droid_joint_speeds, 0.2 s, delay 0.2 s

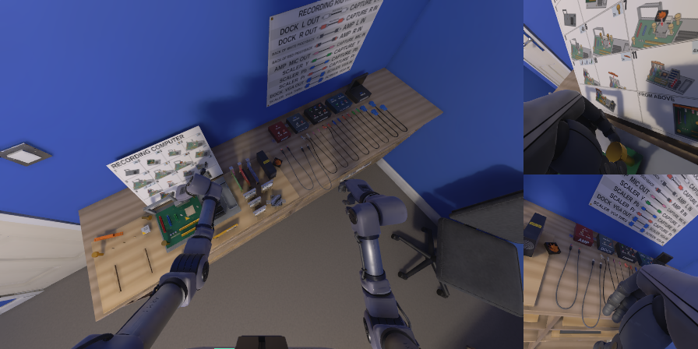R joints -7 18 124 14 -78 9, 433 -331 247, 0 0 -100, 100 2 0, 32, tips 15 23 124, 23 70 125, 5 70 126, -13 70 122, -33 70 109. L joints 17 -2 58 -40 -78 98, 490 359 75, -1 0 -100, -4 -100 0, 9, tips 16 -30 124, 22 -64 125, 5 -44 72, -11 -40 64, -27 -38 58. Torso joints 776. Base. Head 0 66. Camera 220 0 926, 41 0 -91, 0 -100 0

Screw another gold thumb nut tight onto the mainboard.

[0.00, 0.00, 0.00, 0.00, 0.00, 0.00, 0.67, 0.000, 0.000, 0.000, 0.000, 0.000, 0.000, 0.000, 0.000, 0.000, 0.000, 0.000, 0.000, 0.000, 0.000, 0.000, -0.38, 0.36, 0.60, 1.36, 0.91, -2.44, 1.00, 0.000, 0.000, 0.000, 0.000, 0.000, 0.000, 0.000, 0.000, -0.006, 0.000, 0.000, -0.007, 0.000, 0.000, -0.008, 0.000, 0.000, 0.000, 0.00, 0.00, 0.00]
